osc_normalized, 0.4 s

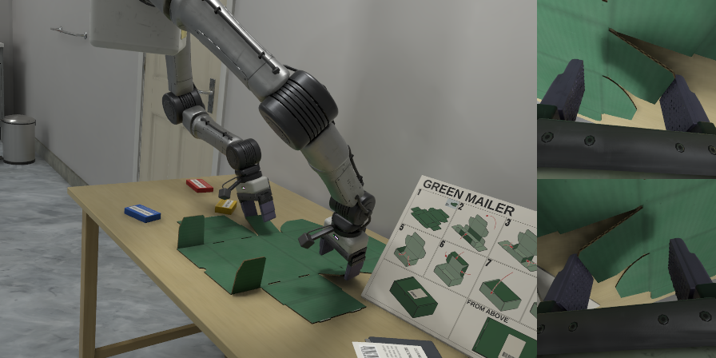R 486 -160 48, 6 36 -93, -53 80 28, 80. L 322 113 46, 35 -12 -93, -46 84 -28, 80. Base. Camera 159 -1278 542, 12 96 -27, 99 -9 11

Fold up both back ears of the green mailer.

[-0.059, 0.117, 0.194, 0.151, 0.094, -0.041, -0.46, 0.073, -0.113, 0.193, -0.146, -0.091, 0.050, -0.46, 0.000, 0.000, 0.000]
